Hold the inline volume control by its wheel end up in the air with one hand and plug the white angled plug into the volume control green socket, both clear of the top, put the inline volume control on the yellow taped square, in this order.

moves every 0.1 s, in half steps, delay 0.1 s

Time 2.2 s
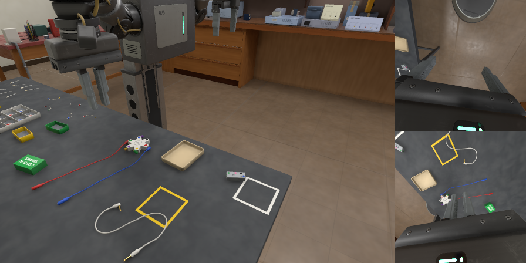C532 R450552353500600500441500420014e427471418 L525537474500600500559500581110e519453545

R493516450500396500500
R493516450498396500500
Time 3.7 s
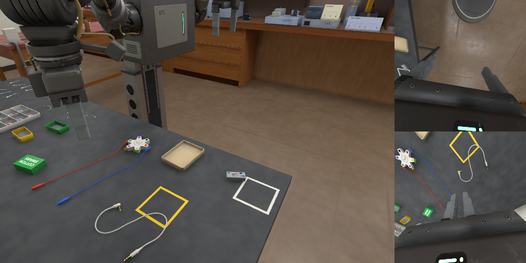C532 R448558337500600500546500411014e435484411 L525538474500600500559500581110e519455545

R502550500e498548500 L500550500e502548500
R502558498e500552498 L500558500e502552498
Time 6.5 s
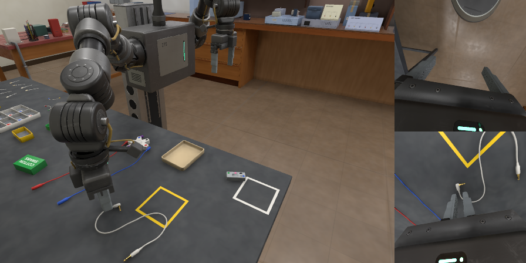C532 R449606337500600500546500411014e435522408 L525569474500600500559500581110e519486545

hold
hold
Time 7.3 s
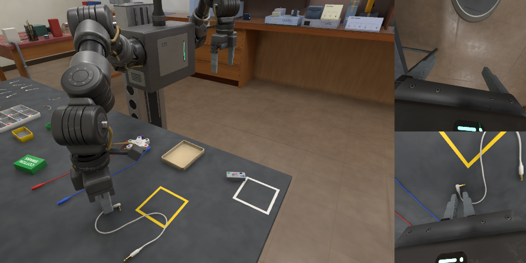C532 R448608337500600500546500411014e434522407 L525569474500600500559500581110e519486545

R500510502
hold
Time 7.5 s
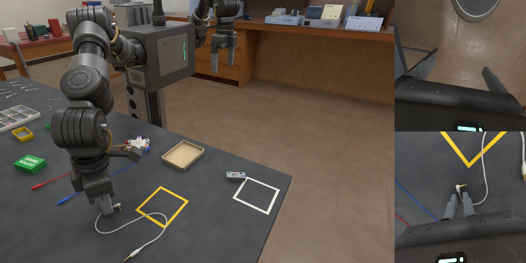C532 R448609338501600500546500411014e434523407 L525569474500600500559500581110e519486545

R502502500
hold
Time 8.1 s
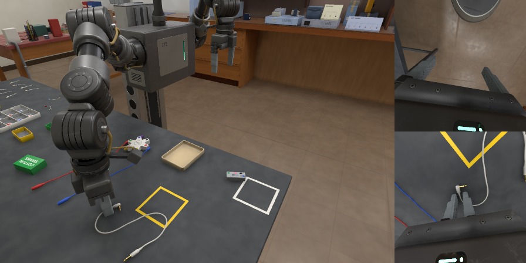C532 R448610338501600500546500411004e434523407 L525569474500600500559500581110e519486545

hold
hold
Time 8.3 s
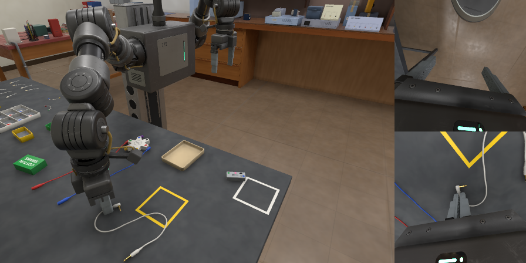C532 R448610338501600500546500411003e434523407 L525569474500600500559500581110e519486545

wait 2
R500488500 L497502495496488501460
R502478502 L492504487491472503460
R507464509500502500500 L486506474485450506460
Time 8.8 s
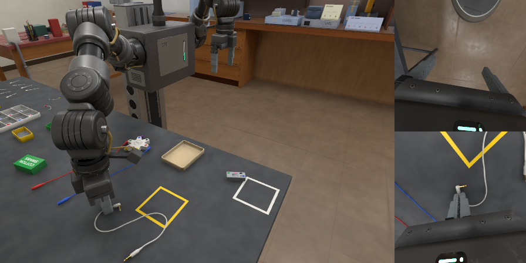C532 R448609337501600500546500411003e434522407 L525570474500600499555501583110e520486545

R511458522502504500500 L481508463480432509460
R521460538506510499500 L476508456476418514460
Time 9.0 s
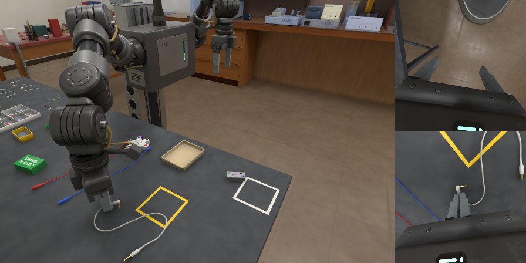C532 R449606339501600500546500411003e434519409 L523570471498600493540507591082e523487545

R528468555510514500500 L475510454473410520460
R538476567510516500500 L473510451474408524460
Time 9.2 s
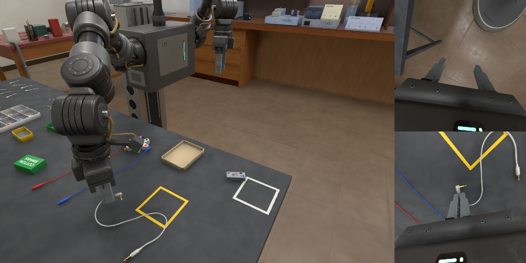C532 R451602342501600502542502409003e434515411 L521571467497599485513516598053e528489545

R541480573512518500500 L475510450473406528467
R543480575512520498500 L475508450475408535500
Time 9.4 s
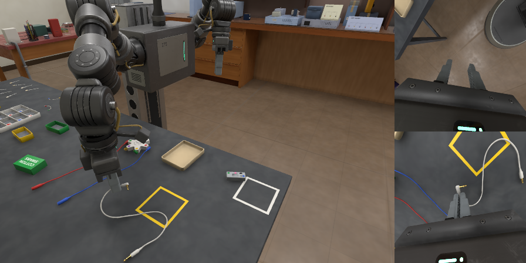C532 R454600349501600505537504407003e435511414 L519572462495597475481524595024e533492544

R541482575514520498500 L475508450476410539500
R541482575512518498500e489470519 L473508451477414543500
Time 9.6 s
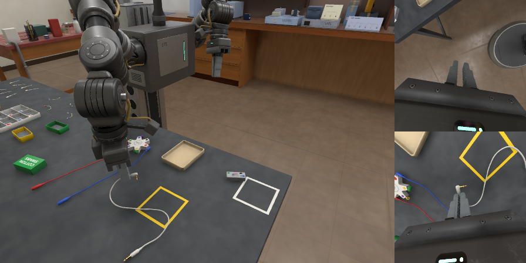C532 R458598356503600509531508405003e434507416 L516573457493593465451527583013e538496543

R543482575514518500500e487476516 L473508449479414547500
R541482575514518500500e486480514 L475508452478418551500
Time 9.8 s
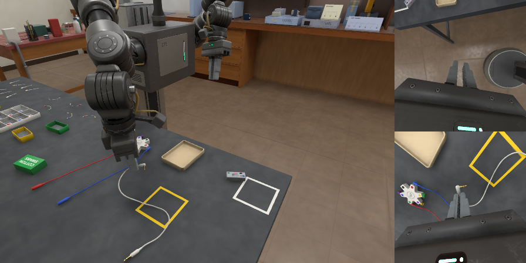C532 R462596363504599513526512404003e433504418 L514574452491589456427524563013e542500541

R541482575514520500500e486482512 L473508451479420556500
R541482575514520502500e481490505 L473508451479422558500
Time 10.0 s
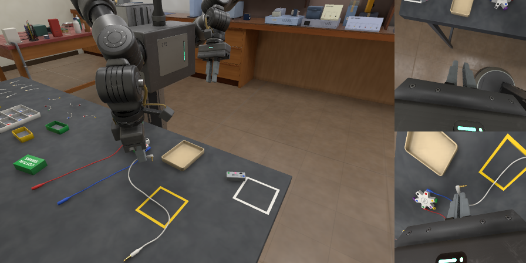C532 R466595370504598517519516403003e432503419 L512575448490584447409514540013e546504540

R543480573512518502500e478496499 L473506451481424562500
R543482573514518502500e477504494 L473508451482426566500
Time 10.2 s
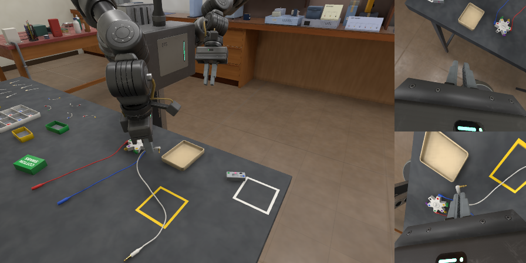C532 R470593377505598521513520403003e429502419 L509575443489579439401497515013e549509537

R543482575514518502500e479508493 L475506452483430570500
R541482575514518502500e481510491 L475506452483434574500
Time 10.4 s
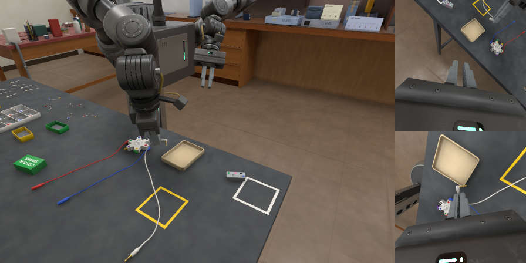C532 R474591384506597524507524403003e427502419 L507576438488572432403476492013e551515535

R541480575514518502500e485506494 L475506452482438578500
R541482575514518502500 L475506454484442580500
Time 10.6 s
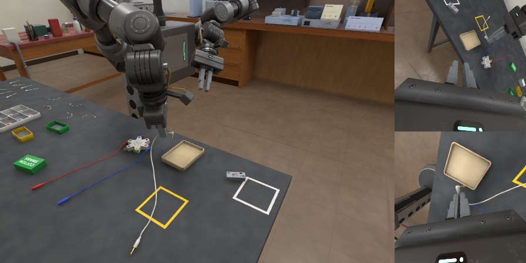C532 R478590391507596528501528404003e426503418 L504577434486565425416453475013e554522532

R543482575516518504500 L475506454483446582500e516584472
R542482571514518504500 L475506454486452581500
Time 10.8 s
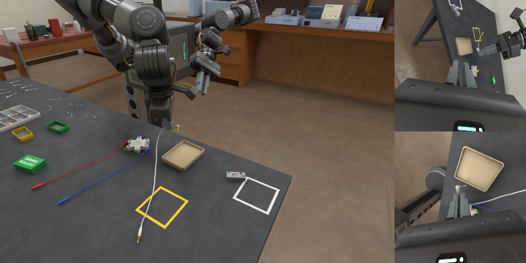C532 R482588398507595532495532405003e425503418 L502577429485557419437431464013e555530529

R536484566514516504500 L475508450487458575500
R528486553510512502500 L480512448489468559500
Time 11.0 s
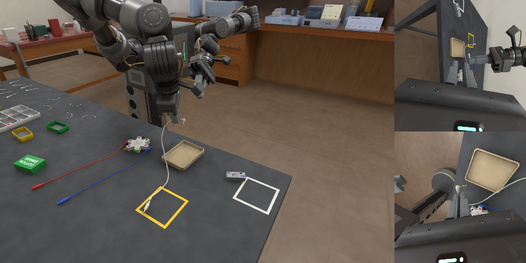C532 R486586405508593535489536407003e425503418 L500578424484549414463416460013e556539527

R519492535508508501500 L482516447492478541500
R509494518 L489516456495490521500
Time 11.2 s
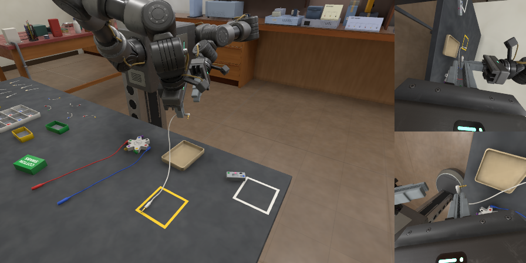C532 R488585410508592538485539409003e425504418 L498579419484543411484410460013e555546524

L491514466
R502498502 L496508483
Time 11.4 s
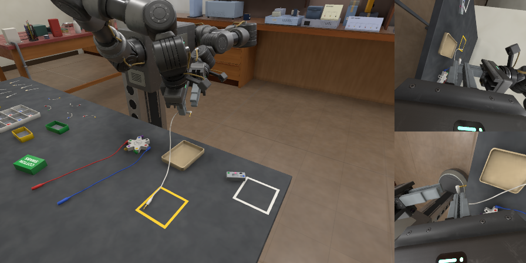C532 R489585411509592539484540410003e425504418 L497581415484541410491409460013e553549522

L497502493500500500500
hold
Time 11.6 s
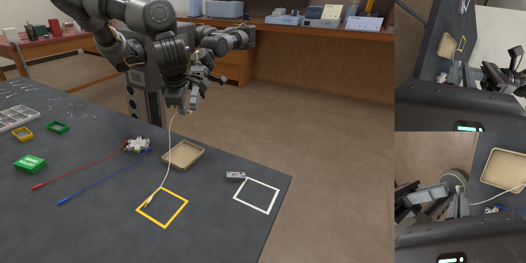C532 R489585411509592539484540410003e425504418 L496581414484540410491408461013e552549521

hold
hold
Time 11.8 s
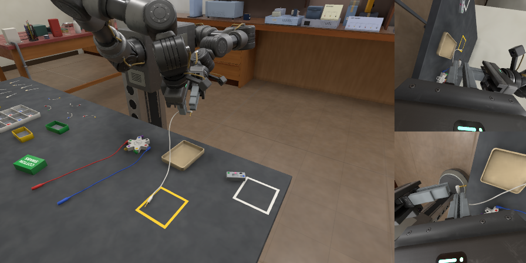C532 R489585411509592539484540410003e425504418 L496581413484541410491409461013e552549521

L500500498498500502500
L501504494
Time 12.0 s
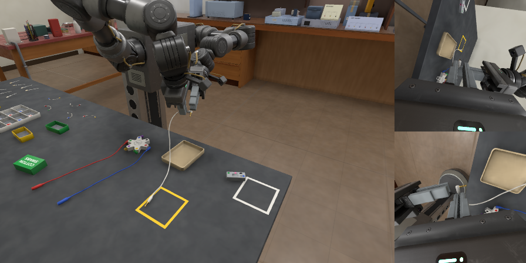C532 R489585411509592539484540410003e425504418 L496581413484540410491408461013e552549521

L500508488498498502500
L498508486
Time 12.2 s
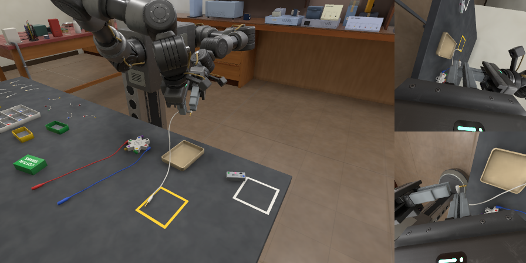C532 R489585411509592539484540410003e425504418 L496582412484539409492408461013e552550521

L496508483498500502500
L496506485
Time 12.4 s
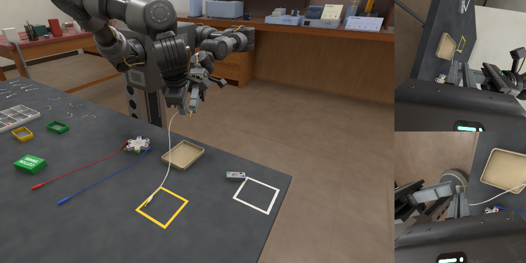C532 R489585411509592539484540410003e425504418 L496583411484539409492408462013e551551520

L498506488498500500500
L497502491
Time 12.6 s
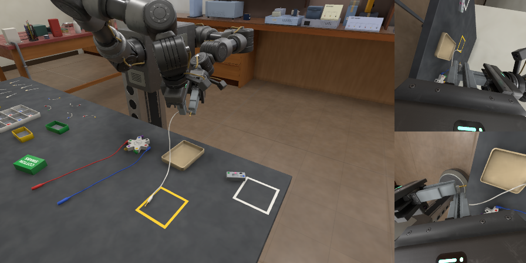C532 R489585411509592539484540410003e425504418 L496583409484538409492408462013e550552519

L499502496
hold
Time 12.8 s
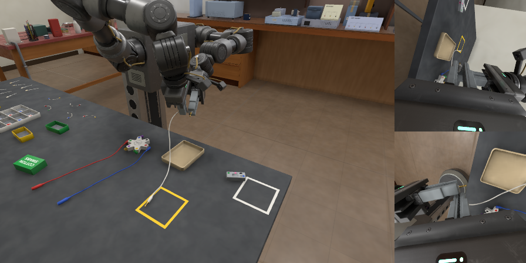C532 R489585411509592539484540410003e425504418 L495584409484538409492408463013e550552519

hold
L502500500500500500487
hold
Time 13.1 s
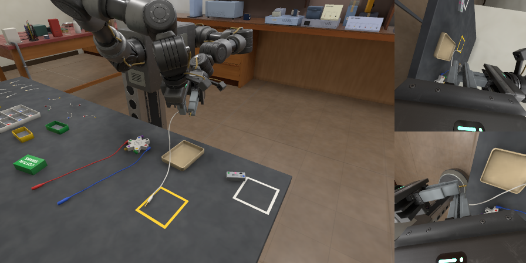C532 R489585411509592539484540410003e425504418 L496584409484538409492408463013e550552519

L500500500
hold
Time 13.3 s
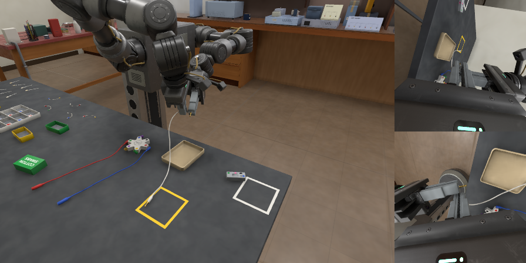C532 R489585411509592539484540410003e425504418 L496584409484538409492408463006e550552519

hold
hold
R500500500500500500510
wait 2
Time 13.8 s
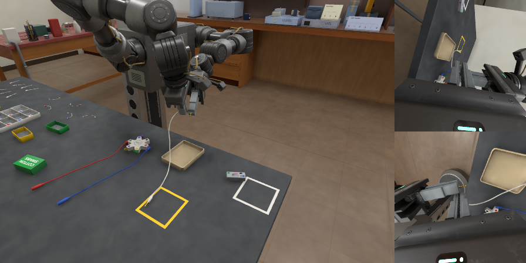C532 R489585411509592539484540410006e425504417 L496584409484538409492408463006e550552519

hold
R500498500
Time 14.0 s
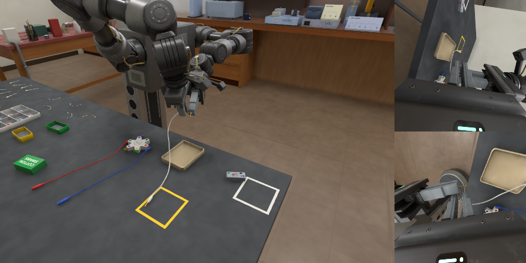C532 R489585411509592539484540410013e425504417 L496584409484538409492408463006e550552519

R498496500
R493488493
R487478482
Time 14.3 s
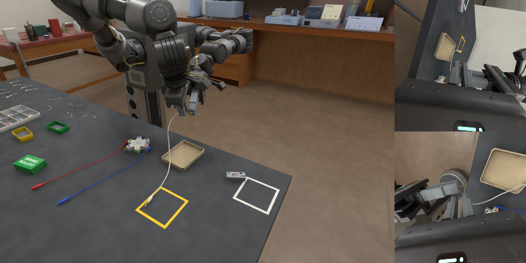C532 R489584411509592539484540410013e425503418 L496584409484538409492408463006e550552519

R493474467497500495531
R510478449491500491500
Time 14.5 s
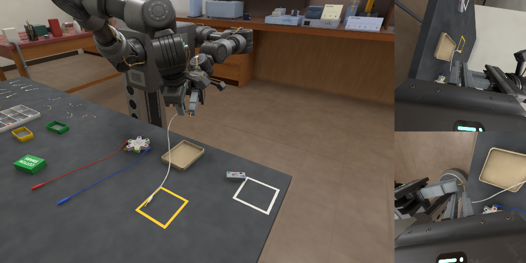C532 R487582409509592539484540410013e425502419 L496584409484538409492408463006e550552519

R537494433486500484500
R567516417479500477500
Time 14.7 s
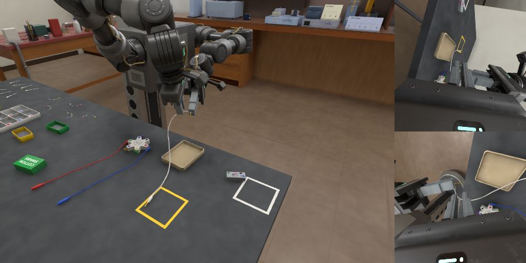C532 R489580404512592536486538408025e426502419 L495584409484538409492408463006e550552519

R588532410474502472500
R599540406472502469500
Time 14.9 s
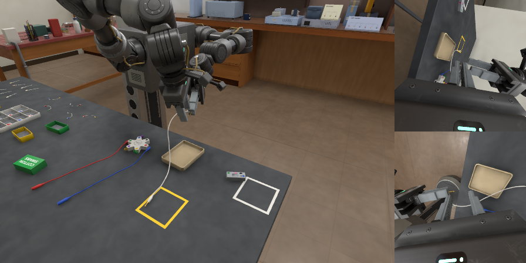C532 R496582396520593530489532406044e429505417 L496584409484538409492408463006e550552519

R601540406470502469500
R603540406470500469500e543558470
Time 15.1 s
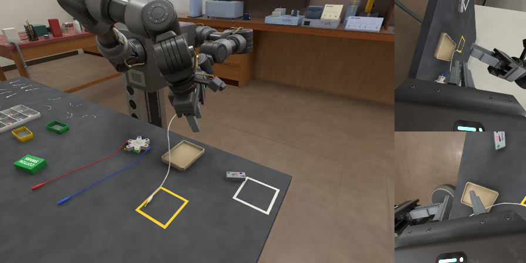C532 R505586387529593522491525404044e433510414 L496584409484538409492408463006e550552519

R603538406468502471500e543560472
R597540408470502471500
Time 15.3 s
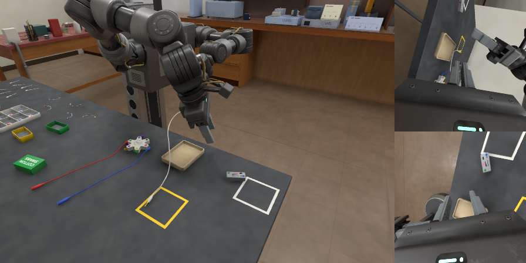C532 R515589378537592513493517402044e438515412 L495584409484538409492408463006e550552519

R585544418473502476500
R566550437479502481500
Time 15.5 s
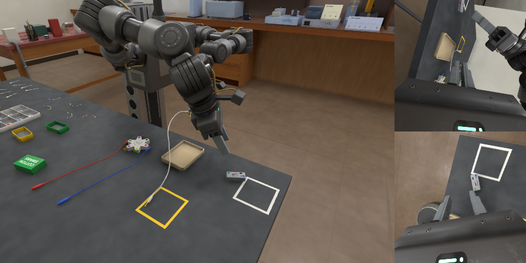C532 R524593370545589505494508401044e442521410 L496584409484538409492408463006e550552519

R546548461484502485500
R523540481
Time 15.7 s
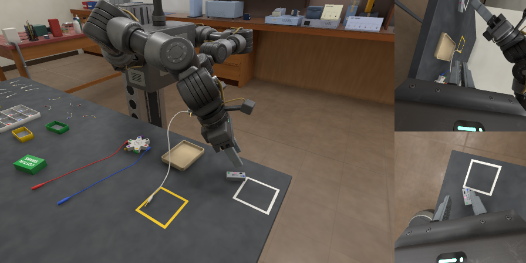C532 R529598364550587499493503400044e445526408 L496584409484538409492408463006e550552519

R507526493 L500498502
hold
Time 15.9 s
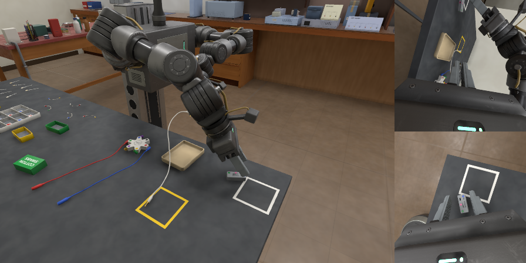C532 R531602363552585497493500400044e446528408 L496584409484538409492408463006e550552519

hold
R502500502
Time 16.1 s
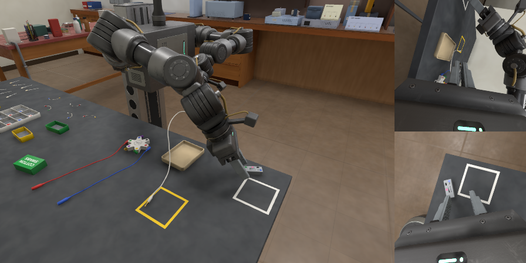C532 R531602363552585497493500400044e446528408 L496584409484538409492408463006e550552519

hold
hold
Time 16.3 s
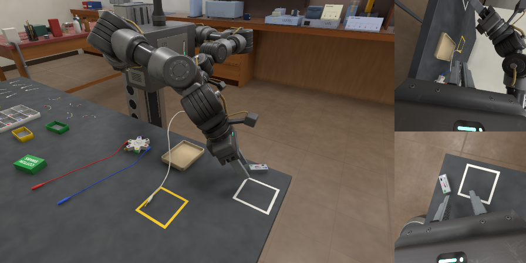C532 R531602363552585496493500400044e446528408 L496584409484538409492408463006e550552519

hold
R511498506 L502500498495502495500
R523498512498502498500 L507500495486504488500
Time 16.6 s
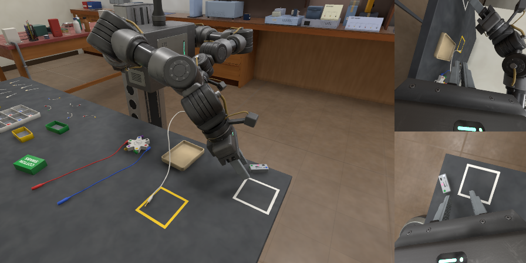C532 R531603363552585496493500400044e446528408 L496584409484538409492408463006e550552519

R543496521499506496500 L512500490475504478500
R558496529499508494500 L516498488468506471500e509508505
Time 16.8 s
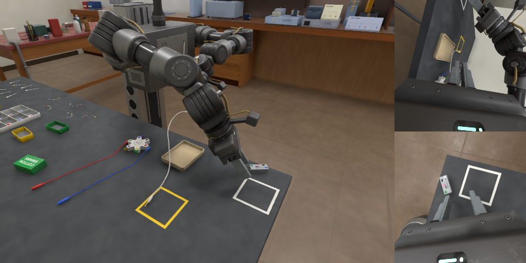C532 R534602364553585496492500400044e448528408 L496584408485534407487406468006e551554520

R566496532499508492500 L514498490470504473500e506508503
R562500530499506494500 L511498492475504478500e504506503
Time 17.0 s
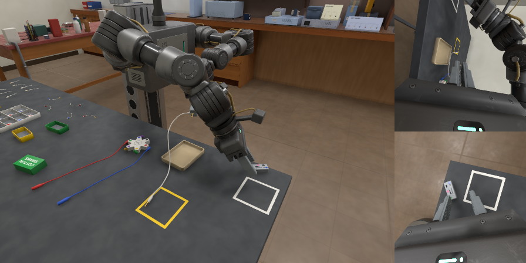C532 R540602367554584494489500401044e451528409 L498584407486526404477405478006e551554520

R545502521499504496500e520516503 L505500497
R530504515499504496500e512518498
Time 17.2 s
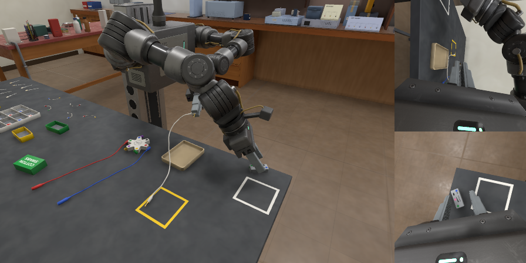C532 R546602370556583493487500401044e454529410 L499584406487520403471406485006e551555520

R511504506500502498500e503516494 L500498500498500500500
Re500506498 L498500500
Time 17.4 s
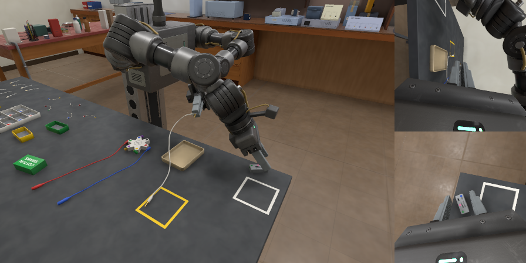C532 R548603371557582492486500401044e454531409 L499584406486519403470406486006e551555520

hold
R500500502
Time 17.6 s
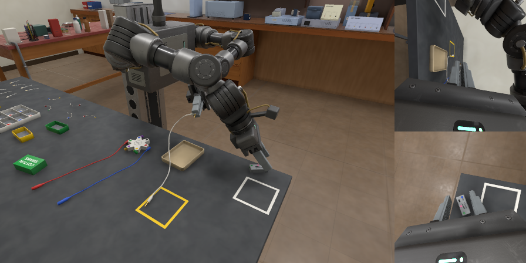C532 R548602371557582492486500401044e454531409 L499584406487518403470406486006e551555520

hold
hold
hold
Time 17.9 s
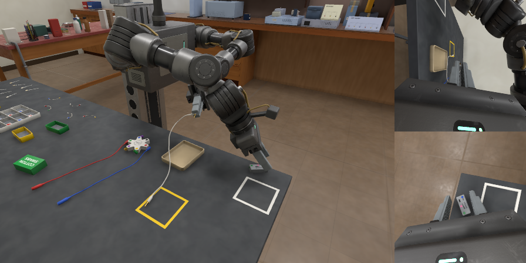C532 R548603371557582492486500401044e454531409 L499584406486518403470406486006e551555520

R502504500500500500492
R502510500
R502520502
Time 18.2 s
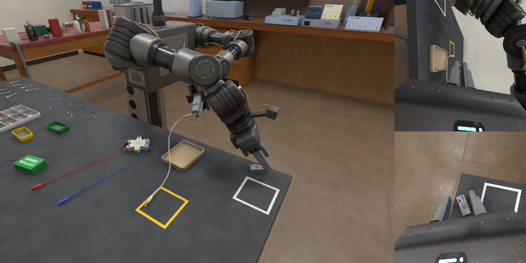C532 R548603371557582492486500401044e455532409 L499584406486518403470406486006e551555520

R502524502
R502524502
